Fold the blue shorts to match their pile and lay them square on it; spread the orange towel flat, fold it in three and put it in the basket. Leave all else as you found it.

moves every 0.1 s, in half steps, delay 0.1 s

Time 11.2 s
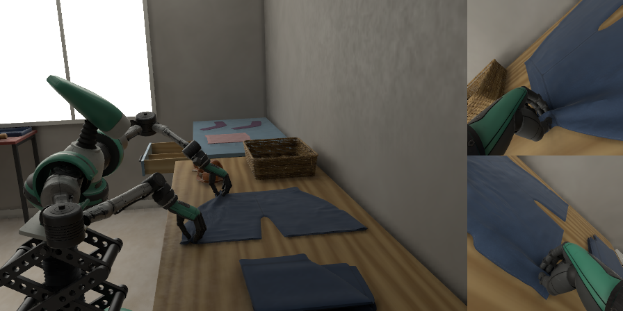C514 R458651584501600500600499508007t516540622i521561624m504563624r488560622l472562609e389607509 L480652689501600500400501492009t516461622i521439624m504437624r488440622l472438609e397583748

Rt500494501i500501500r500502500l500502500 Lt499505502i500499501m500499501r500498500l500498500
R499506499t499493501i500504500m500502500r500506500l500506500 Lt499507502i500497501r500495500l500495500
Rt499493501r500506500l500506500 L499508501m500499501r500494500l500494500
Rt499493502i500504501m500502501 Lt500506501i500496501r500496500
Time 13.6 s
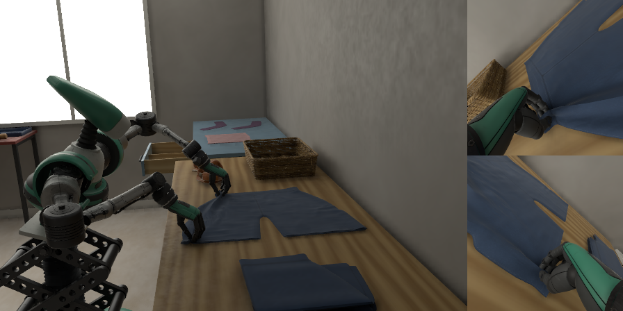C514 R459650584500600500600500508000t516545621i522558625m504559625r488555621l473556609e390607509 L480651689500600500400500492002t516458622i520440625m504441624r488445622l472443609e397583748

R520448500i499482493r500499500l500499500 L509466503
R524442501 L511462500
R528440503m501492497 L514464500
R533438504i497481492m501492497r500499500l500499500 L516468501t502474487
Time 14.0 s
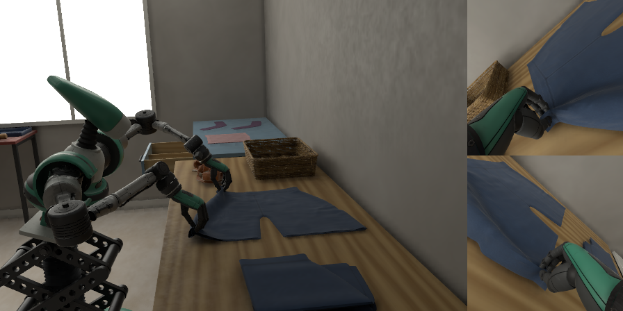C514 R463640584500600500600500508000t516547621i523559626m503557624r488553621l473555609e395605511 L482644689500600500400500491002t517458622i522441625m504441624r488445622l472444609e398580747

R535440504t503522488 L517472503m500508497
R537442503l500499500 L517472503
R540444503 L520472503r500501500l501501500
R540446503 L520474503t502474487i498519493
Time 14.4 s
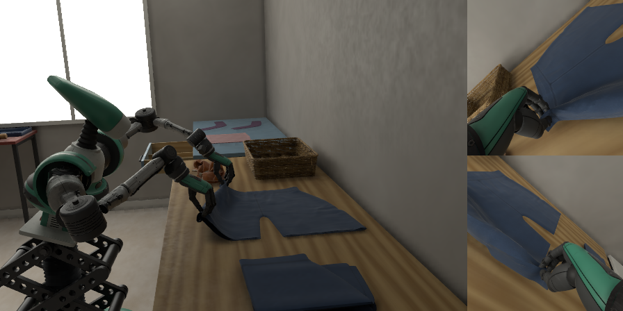C514 R470627585499600500600501508000t516547621i522559626m504557624r488553621l473554609e402604515 L485639690499600500400499491002t517458622i522440625m504441625r488446622l472444609e399578746

R541448504i498480492 L521474501
R544450504 L523474503m501509497e511500491
R547450504m501492497 L524474501t502473486m501509496r500501500l500501500e515498487
R548452505r500499500 L525476503i498520492
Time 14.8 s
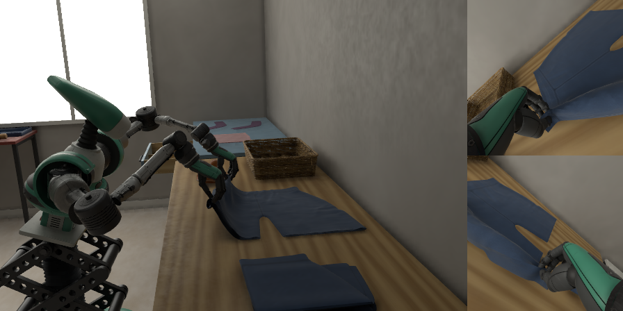C514 R479617586499600500600501509000t517547621i524558626m504556624r488553621l473554609e411602521 L490633690499600500400499491002t517458622i522441626m504442625r488446622l473445609e401577744

R551452505t502523488l500499500 L527472501
R552458504 L527474504
R555460504 L528478503
R555464504i495480492m500491496r500499500 L530480504
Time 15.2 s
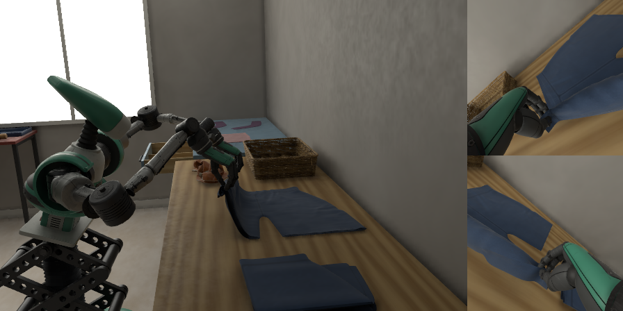C514 R489608587499600500600501509000t517547621i525559626m504556625r488552621l472553609e416599526 L495629690499600500400499491002t516458622i519440626m504442625r488447622l473445609e403575741

R557468505t502523487 L531484503
R558472504 L533484504
R559476505i498479491l500499500 L531486503
R562476505 L533486504
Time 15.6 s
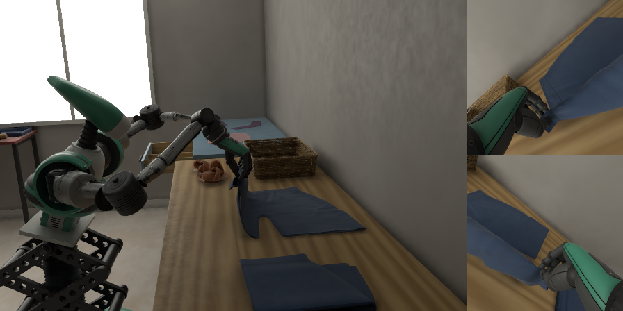C514 R501602588499600500600501509000t515547621i522559626m503556625r488551621l473553609e423595534 L502625691499600500400499491002t516458622i519440626m504442625r488447622l473445609e406574738

R562478505499500499500t503524487 L534488503
R564480507i492481492 L535490504
R562484505r500499500 L534490503
R559488505 L531492503
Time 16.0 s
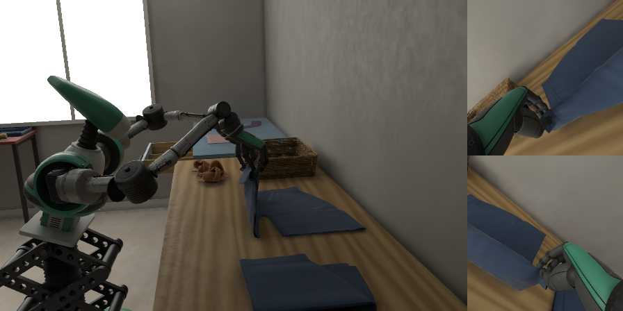C514 R515597589499600500600501509000t515549621i522558626m503555625r488551621l472552609e430589548 L510623692499600500400499491002t516458622i519440626m504442625r488447622l473445609e412574732

R551490502i500478490 L525494503
R540494503 L520496503
R524496501 L513498501
Ri496478491
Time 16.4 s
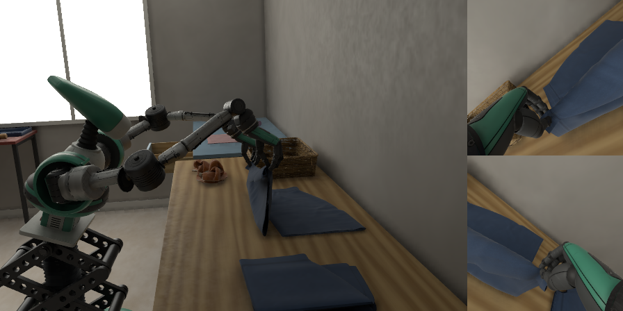C514 R525596590499600500600501509000t517549621i524559626m503555625r488550621l472552609e433585557 L515622692499600500400499491002t516458622i519440626m504442625r488447622l473445609e414574729

hold
hold
hold
L499498501
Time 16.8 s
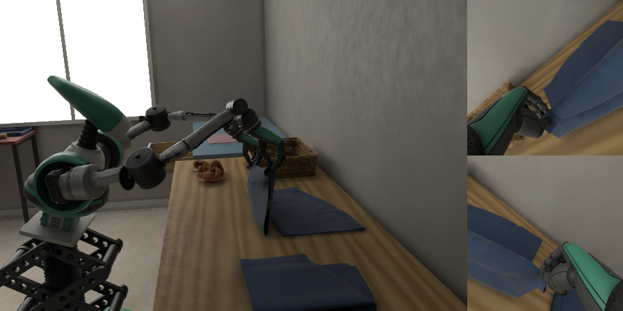C514 R526595590499600500600501509000t515549621i517560627m503555624r488550621l472552609e433585557 L515622692500600500400500491002t516458622i519440626m504442625r488447622l473445609e414574729

hold
hold
hold
L499498501
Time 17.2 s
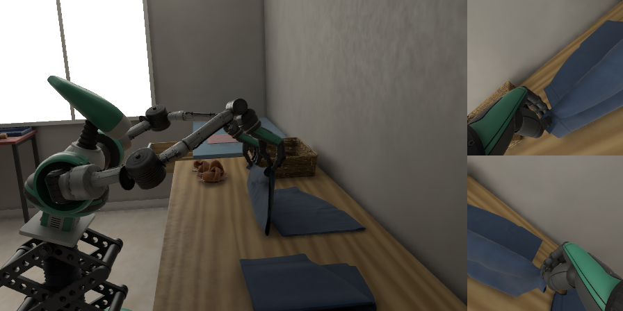C514 R526595590500600500600500509000t515549621i517560627m503555624r488550621l472552609e433585557 L515622692500600500400500491002t516458622i519440626m504442625r488447622l473445609e414574729

hold
hold
hold
hold
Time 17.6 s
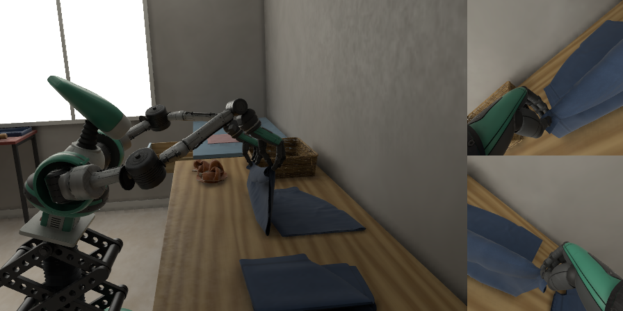C514 R526595590499600500600501509000t515549621i517560627m503555624r488550621l472552609e433585557 L515622692500600500400500491002t516458622i519440626m504442625r488447622l473445609e414574729

hold
hold
hold
hold
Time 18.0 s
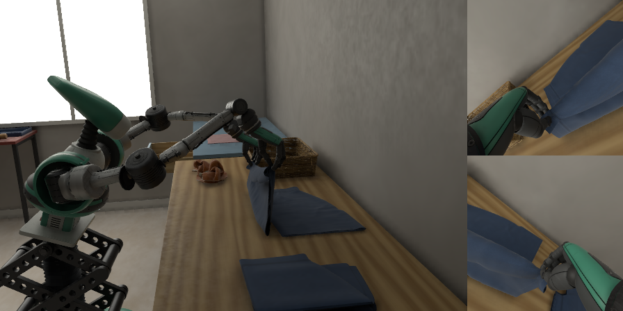C514 R526595590499600500600501509000t515549621i517560627m503555624r488550621l472552609e433585557 L515622693500600500400500491002t516458622i519440626m504442625r488447622l473445609e414574729

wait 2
L497498500
R497498500 L494498500 B501500500
R494498500 L494498500 B502500500
R492498500 L493500501 B504500500
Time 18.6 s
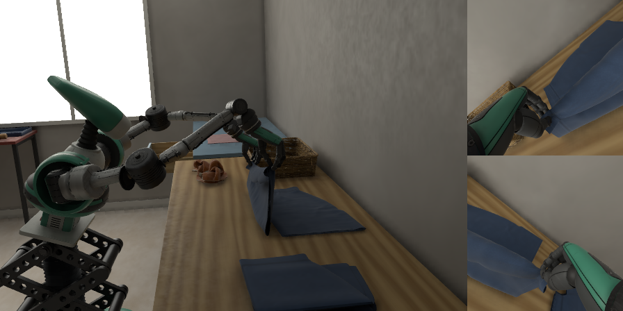C514 R526595590500600500600500509000t515549621i517560627m503555624r488550621l472552609e433585557 L515622692500600500400500491002t516458622i519440626m504442625r488447622l473445609e414574729

R489500500 L490500501 B505500500
R487500499 L486500500 B507500500
R484500499 L484498499 B508500500
R482498499 L483498500 B509500500
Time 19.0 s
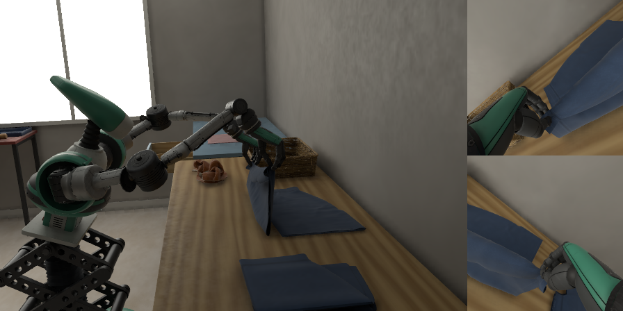C514 R526595590500600500600500509000t515549621i517560627m503555624r488550621l472552609e435586554 L515622692500600500400500491002t516458622i519440626m504442625r488447622l473445609e415574731

R482498499 L480500500 B509500500
R479498499 L479500499 B510500500
R475498500 L476498499 B512500500
R473498499 L475498500e487502516 B513500500
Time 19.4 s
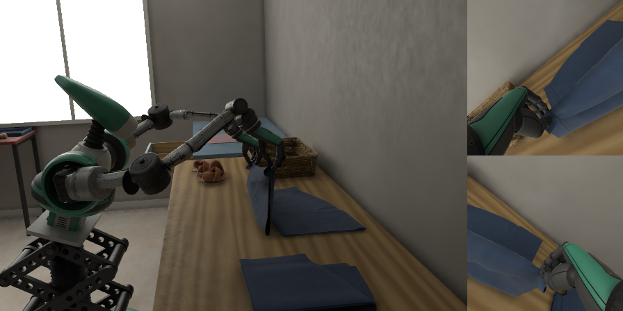C514 R526595590500600500600500509000t515549621i517560627m503555624r488550621l472552609e438588550 L515622693500600500400500491002t516458622i519440626m504442625r488447622l473445609e417573734

R473500499 L473498499e486504517 B514500500
R470500499 L470500499 B514500500
R469498500 L467498499 B515500500
R467498499 L467498499 B516500500
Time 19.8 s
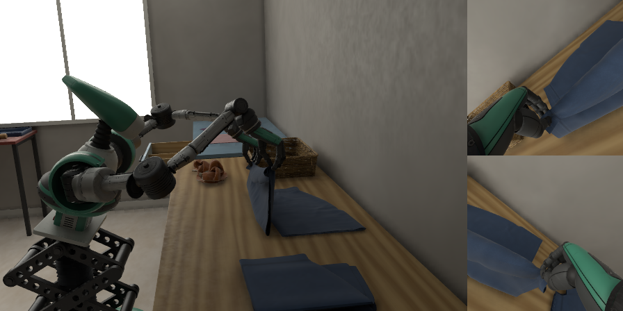C514 R526595590500600500600500509000t515549621i517560627m503555624r488550621l472552609e442589545 L515622693500600500400500491002t516458622i519440626m504442625r488447622l473445609e419574738

R467498499 L467498499 B517500500
R467498499 L467500499 B517500500
R467498499 L466500500 B517500500
R463498497 L463500500 B518500500
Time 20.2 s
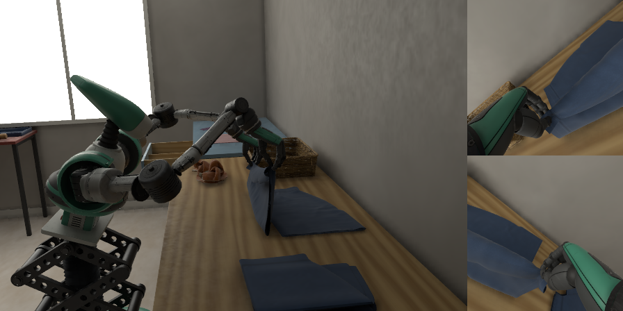C514 R526596590500600500600500509000t515549621i517560627m503555624r488550621l472552609e445590542 L515622692500600500400500491002t516458622i519440626m504442625r488447622l473445609e421573741

R462498499 L463498500 B518500500
R465498499 L465498499 B518500500
R465500499 L465500499 B518500500
R465498499 L463498497 B518500500
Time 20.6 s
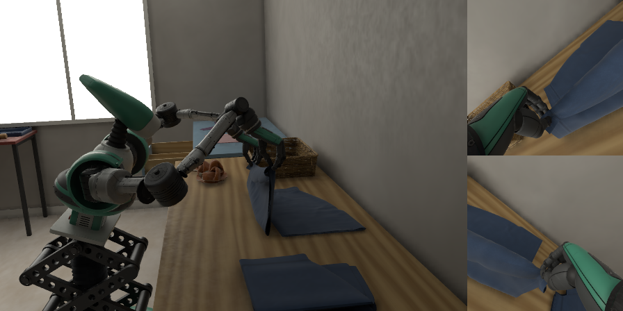C514 R526595590500600500600500509000t515549621i517560627m503555624r488550621l472552609e450592537 L515622693500600500400500491002t516458622i519440626m504442625r488447622l473445609e424574745

R465498499 L465500499 B518500501
R465498499 L465498499 B517500501
R465498499 L466498500 B517500500
R467498499 L467500499e485510513 B517500499
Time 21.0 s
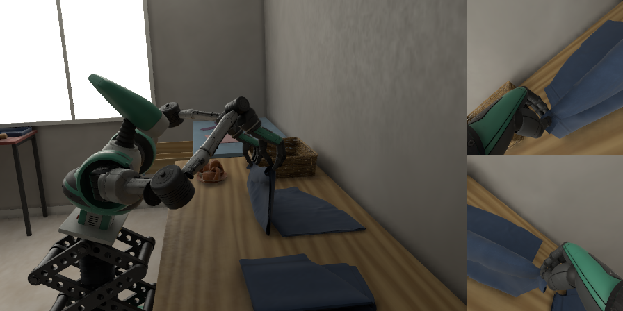C514 R526596590500600500600500509000t515549621i517560627m503555624r488550621l472552609e456593533 L515622693500600500400500491002t516458622i519440626m504442625r488447622l473445609e427575749

R467498499 L467498499e486510511 B516500500
R470500499501500501500 L470500499e486510511 B515500500
R470498499 L470498499 B515500500
R470496499 L470498499 B514500500
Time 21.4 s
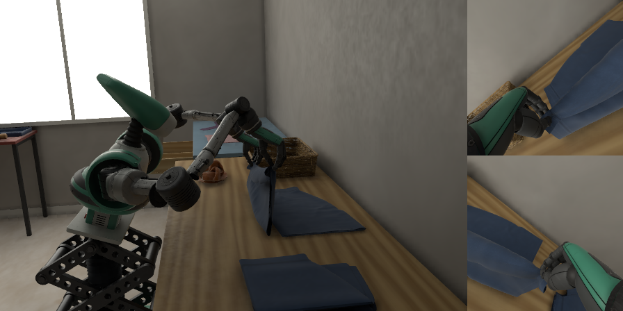C514 R526595590500600500600500509000t515549621i517560627m503555624r488550621l472552609e460593530 L516622693500600500400500491002t516458622i519440626m504442625r488447622l473445609e431577752

R475500500 L475500500 B513500500
R476500499 L476500502 B512500500
R476498499 L477498500 B511500500
R480498500 L479498499 B510500500
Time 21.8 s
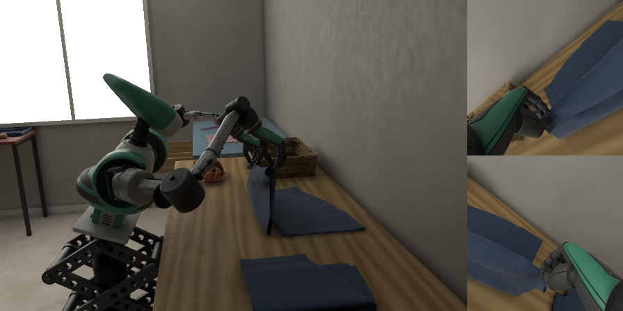C514 R526596590500600500600500509000t515549621i517560627m503555624r488550621l472552609e463593528 L516622693500600500400500491002t516458622i519440626m504442625r488447622l473445609e433578754

R483498500 L482498499 B509500500
R484498499 L484498499 B508500500
R487498499 L487500499 B506500500
R489498500 L489500500 B505500500
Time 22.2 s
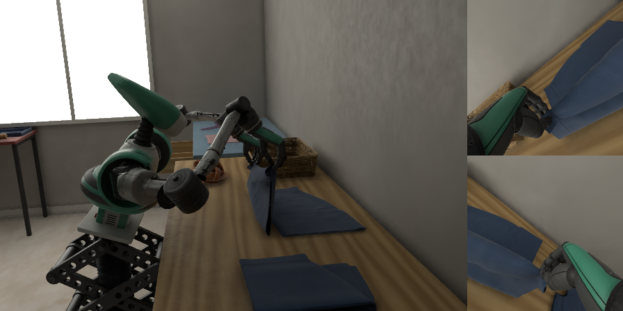C514 R527596590499600500600501509000t515549621i517560627m503555624r488550621l472552609e465593528 L516622693500600500400500491002t516458622i519440626m504442625r488447622l473445609e434578755

R489498500 L490498501 B504500500
B503500500
L497498500
R499498499
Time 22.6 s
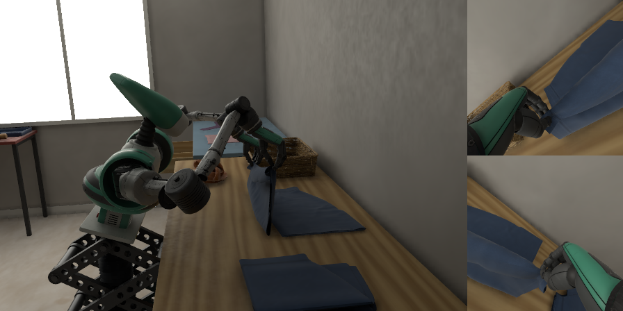C514 R527596590499600500600501509000t515549621i517560627m503555624r488550621l472552609e466594527 L516622693499600500400499491002t516458622i519440626m504442625r488447622l473445609e435579755

hold
hold
hold
hold
